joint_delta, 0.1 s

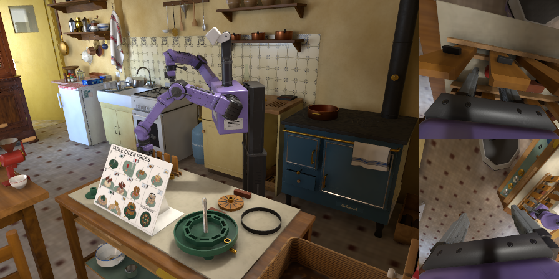R joints 152 54 64 115 -5 -125 100, 370 -207 422, 0 0 -100, 0 100 0, 94. L joints 117 -15 11 76 7 -47 80, 555 77 48, 0 0 -100, -72 70 0, 46. Torso joints 744. Base. Camera 330 1737 794, -9 -93 -35, -99 11 -4

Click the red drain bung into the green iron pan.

L500500500501500501500463 B500500500
